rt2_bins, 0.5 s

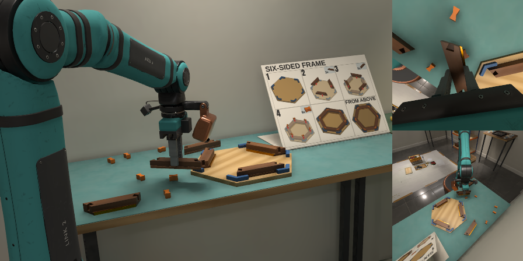R 544 -224 74, 0 0 -100, 94 -34 0, 29. Camera -580 -197 455, 96 -7 -26, -9 -99 -6

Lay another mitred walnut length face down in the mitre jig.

0 140 66 125 128 128 64 253
